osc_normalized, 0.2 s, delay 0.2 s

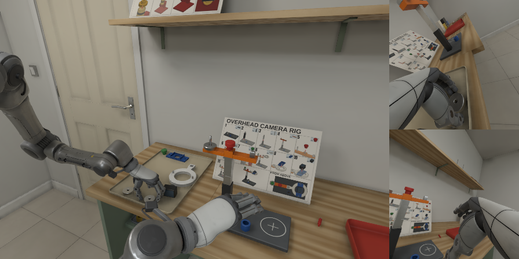R 708 78 224, 46 59 -66, 75 14 64, 104, tips 9 -10 133, 25 112 135, 6 113 135, -11 113 131. L 414 369 20, 0 0 -100, -100 -4 0, 52, tips 13 -15 134, 26 -82 135, 7 -83 135, -11 -44 72. Base. Camera 640 -343 624, -5 92 -38, 100 5 -1

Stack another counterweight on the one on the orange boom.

[0.000, 0.000, 0.000, 0.000, 0.000, 0.000, -1.00, 0.000, 0.000, 0.000, 0.000, 0.000, 0.000, 0.000, 0.000, 0.000, 0.000, 0.000, 0.000, 0.000, 0.000, 0.000, 0.000, 0.000, 0.000, 0.39, 0.001, -0.009, 0.001, 0.000, 0.017, 0.002, 0.000, 0.018, 0.000, 0.000, 0.000, 0.000, 0.000, 0.000, 0.000]
